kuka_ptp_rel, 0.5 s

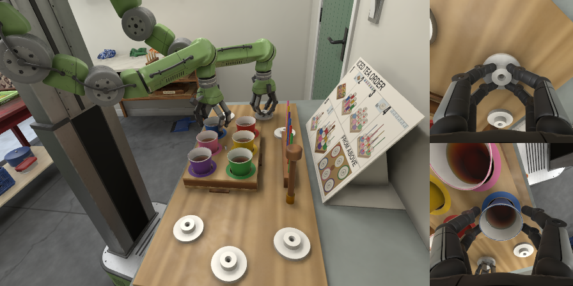R joints -49 5 36 60 136 124 20, 385 146 98, 0 0 -100, -96 26 0, 71, tips 19 -44 147, 18 43 147, -18 44 146, -18 -43 147. L joints 22 15 21 55 36 -110 -126, 523 377 41, 0 0 -100, 76 65 0, 16, tips 19 15 146, 18 -16 146, -18 -13 145, -18 14 145. Torso joints 819. Base. Camera 718 -547 524, -37 75 -55, 92 36 -12

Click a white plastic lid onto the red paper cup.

R: PTP_REL {A1 2.26, A2 -1.77, A3 6.78, A4 0.21, A5 -5.60, A6 8.76, A7 -7.90}
R: GRIP(72.0)
L: PTP_REL {A1 -3.54, A2 -9.00, A3 16.59, A4 6.42, A5 12.87, A6 -21.92, A7 16.43}
L: GRIP(0.0)
L: SET_thumb({thumb_x -0.6, thumb_y -2.4, thumb_z -1.4})
L: SET_index({index_x 0.0, index_y 2.7, index_z 0.0})
L: SET_middle({middle_x 0.0, middle_y 2.4, middle_z -1.6})
L: SET_ring({ring_x 0.0, ring_y -2.2, ring_z -0.4})
